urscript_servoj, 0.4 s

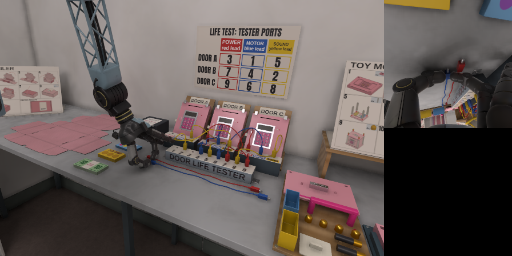R joints -68 60 -3 104 114 -28 -98, 439 531 9, 45 -13 -88, 62 76 21, 7, tips 0 -17 158, 30 125 157, 0 14 161, -30 122 159. Torso joints 590. Base. Camera 375 -188 402, 27 90 -34, 96 -27 5
servoj([-1.1851, 1.0421, -0.0440, 1.8212, 1.9835, -0.4919, -1.7185])
rq_move(243)
set_thumb([0.000, -0.017, 0.158])
set_index([0.030, 0.125, 0.157])
set_middle([0.000, 0.014, 0.161])
set_ring([-0.030, 0.122, 0.159])
set_torso([0.590])
set_base([0.000, 0.000, 0.0000])

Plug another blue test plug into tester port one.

servoj([-1.1840, 1.0218, -0.0401, 1.8379, 1.9819, -0.4974, -1.7175])
rq_move(255)
set_thumb([0.000, -0.005, 0.150])
set_index([0.030, 0.116, 0.164])
set_middle([0.000, -0.009, 0.146])
set_ring([-0.030, 0.116, 0.165])
